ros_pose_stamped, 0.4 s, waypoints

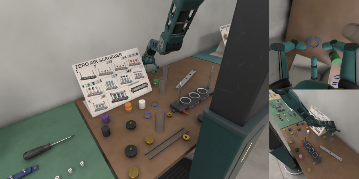R 550 -179 845, 0 0 -100, -100 6 0, 49, tips 0 -33 137, 28 16 137, -28 16 137. Base. Camera -225 435 1336, 72 -44 -53, -56 -82 -8
pose: {position: {x: 0.5501, y: -0.1787, z: 0.8452}, orientation: {x: -0.684, y: 0.730, z: 0.000, w: 0.000}}
gripper: {position: 0.0490}
thumb: {thumb_x: 0.0000, thumb_y: -0.0331, thumb_z: 0.1373}
index: {index_x: 0.0283, index_y: 0.0163, index_z: 0.1369}
middle: {middle_x: -0.0283, middle_y: 0.0163, middle_z: 0.1369}
base: {forward: 0.0000, left: 0.0000, turn_left: 0.000}

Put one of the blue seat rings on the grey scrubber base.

pose: {position: {x: 0.5509, y: -0.1766, z: 0.7989}, orientation: {x: -0.699, y: 0.715, z: 0.000, w: 0.000}}
gripper: {position: 0.0492}
thumb: {thumb_x: 0.0000, thumb_y: -0.0331, thumb_z: 0.1372}
index: {index_x: 0.0287, index_y: 0.0160, index_z: 0.1370}
middle: {middle_x: -0.0287, middle_y: 0.0160, middle_z: 0.1370}
